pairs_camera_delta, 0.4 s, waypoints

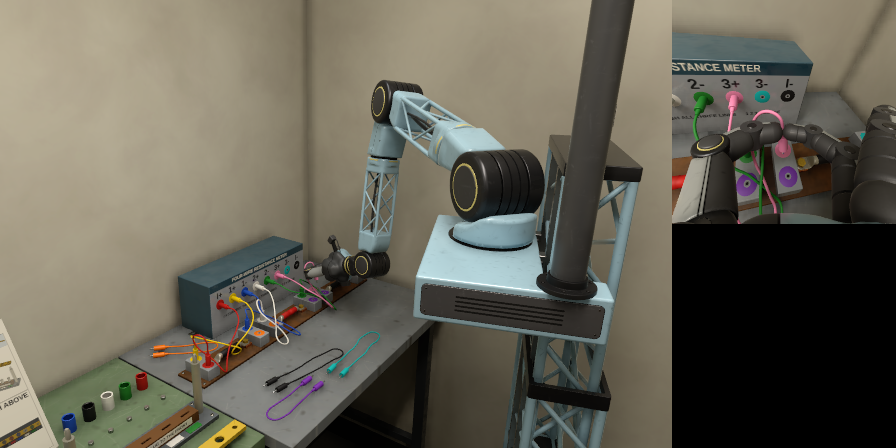R -72 147 1775, -64 11 76, 72 -27 64, 0, tips 0 -14 158, 30 117 164, 0 9 160, -30 118 162. Base. Camera 832, 1 -95 -32

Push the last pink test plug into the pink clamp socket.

position x=-11 y=+11 z=+14 rotation rx=+0.9 ry=-1.3 rz=+1.2 thumb thumb_x=+0 thumb_y=+2 thumb_z=-2 index index_x=+0 index_y=+4 index_z=-4 middle middle_x=+0 middle_y=-5 middle_z=-3 ring ring_x=+0 ring_y=+0 ring_z=+0 | base forward=+0 left=+0 turn_left=+0.0
